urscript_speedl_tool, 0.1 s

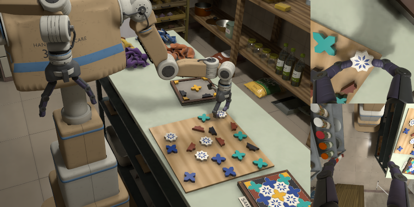R -247 604 843, 0 100 0, 91 0 41, 126, tips 0 -74 146, 0 74 147. L 308 1027 1363, 0 100 0, 64 0 76, 43, tips 0 29 130, 0 -30 131. Base. Camera 1843, 0 58 82, 100 0 0

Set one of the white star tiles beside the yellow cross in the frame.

speedl(in_tool([0.000, 0.000, 0.000, 0.00, 0.00, 0.00]), a=5) # right
rq_move(0) # right
set_thumb([0.000, 0.000, 0.000]) # right
set_index([0.000, 0.000, 0.000]) # right
speedl(in_tool([-0.003, 0.001, -0.021, 0.00, 0.00, 0.00]), a=5) # left
rq_move(199) # left
set_thumb([0.000, 0.000, 0.000]) # left
set_index([0.000, 0.000, 0.000]) # left
set_base([0.000, 0.000, 0.00])
